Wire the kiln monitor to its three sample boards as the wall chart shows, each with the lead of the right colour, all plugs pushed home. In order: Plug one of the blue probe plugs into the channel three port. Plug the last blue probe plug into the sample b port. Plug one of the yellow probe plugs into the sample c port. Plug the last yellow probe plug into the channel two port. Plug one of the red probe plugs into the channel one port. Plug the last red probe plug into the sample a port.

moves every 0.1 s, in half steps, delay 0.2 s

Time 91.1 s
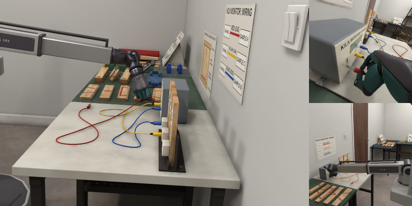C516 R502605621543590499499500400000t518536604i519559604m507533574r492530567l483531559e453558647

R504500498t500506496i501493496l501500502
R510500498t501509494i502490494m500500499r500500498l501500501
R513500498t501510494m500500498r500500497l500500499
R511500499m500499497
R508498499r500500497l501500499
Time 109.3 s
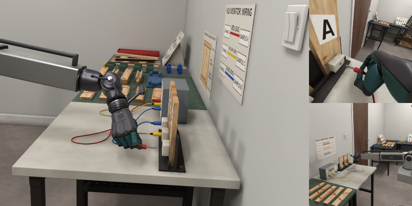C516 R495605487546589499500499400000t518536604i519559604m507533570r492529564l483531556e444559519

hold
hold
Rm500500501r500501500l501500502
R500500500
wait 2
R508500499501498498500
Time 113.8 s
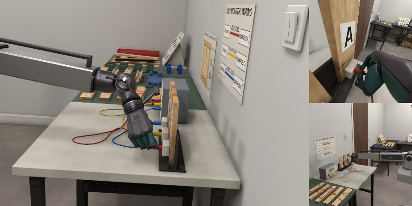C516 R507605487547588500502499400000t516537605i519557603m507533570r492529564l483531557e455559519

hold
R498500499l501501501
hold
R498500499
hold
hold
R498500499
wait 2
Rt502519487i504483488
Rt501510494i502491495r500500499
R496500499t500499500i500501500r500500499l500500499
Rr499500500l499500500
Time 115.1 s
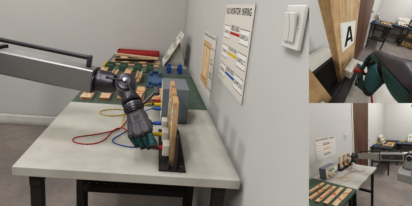C516 R507605487547589500502499400000t517537605i519557603m507533570r492529564l483531557e455559519

Rr499500500l500500501
Rt500499499i499500500r500500501l501500501
Rt500498499i500501500r501500500l501500500
Rt499495500i499505501m500500502r500500501l501500501
Rt499493499i499508501m500500506r499501507l500500502
Rt500496500m500500509r499501506l500500507
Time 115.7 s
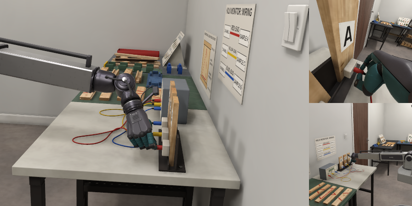C516 R506605487546589500502499400000t517534605i519560603m507533570r492529565l483531557e455559519

Rt501499499i500502501m500502508l500501510
Rm499503509r500502507l500501507
Rm499503508r500502507l499502505
R496492499t500501500m500501505r500501503l500501502
R487480500m500501503r500500502l500500504
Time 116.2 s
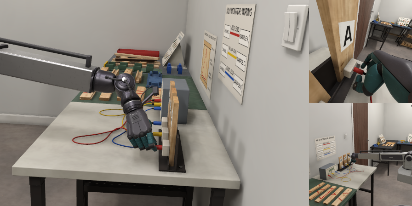C516 R506605487547588500502499400007t517529604i518566605m507534581r492530573l482531565e455559519

R474466499501500496500l500500504
R464454499501500493500
R450446500501500490500
R436440498500500487500
R426438498500500487500
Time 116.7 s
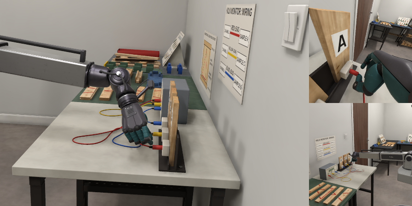C516 R502598488549587501502500400006t517530604i518566605m506536586r492531578l482532570e449554519

R423438498500500487500
R425444499500500487500
R430448499500500487500
R438456499502500488500
R448462500502500491500
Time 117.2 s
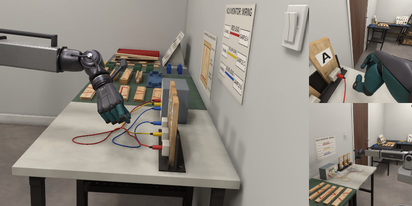C516 R483582488559581501502500400006t517530604i518566605m506536586r492531578l482532570e426543519

R460470500500500494500
R470478498
R483488499
R494494498501500498500
hold
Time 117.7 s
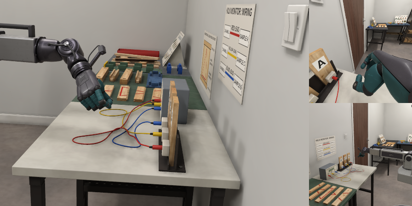C516 R471573488564576501502500400006t517530604i518566605m506536586r492531578l482532570e410537520

hold
hold
hold
hold
hold
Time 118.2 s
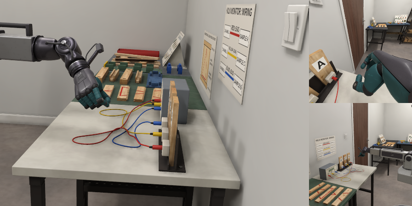C516 R470572488565576501502500400006t517530604i518566605m506536586r492531578l482532570e409536519

hold
hold
hold
hold
hold
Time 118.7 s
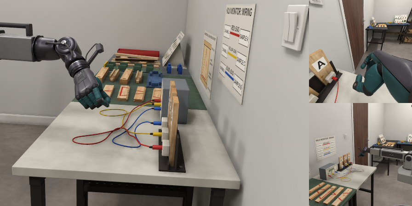C516 R470572488565576501502500400006t517530604i518566605m506536586r492531578l482532570e409536519

done
